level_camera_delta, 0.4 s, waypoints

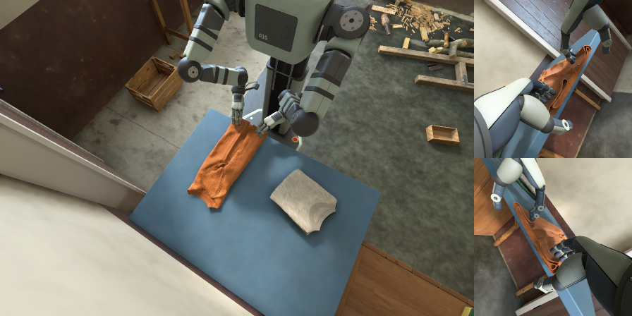R -29 918 573, -5 91 -40, -9 -41 -91, 58, tips 12 5 105, 18 75 105, 4 75 105, -11 75 102. L 83 917 506, -35 92 -20, 78 40 48, 57, tips 12 -5 104, 18 -75 105, 3 -75 105, -11 -75 102. Base. Camera 1748, -4 93 37, 100 5 0

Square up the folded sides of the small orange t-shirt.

R504500508501500500499t500501500i500499500m500498500r500500500 L504499508500500499501i500501500m500499501r500501500 B500500500
